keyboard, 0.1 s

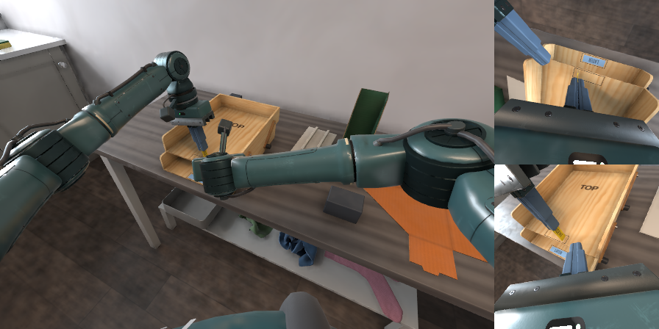R -70 391 444, -12 58 80, 99 -1 16, 0. L -123 382 504, 21 97 -12, -87 24 43, 0. Base. Head 12 42. Camera 498, 0 67 74, 100 0 0

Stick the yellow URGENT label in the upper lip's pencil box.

L> a3 f3 w1
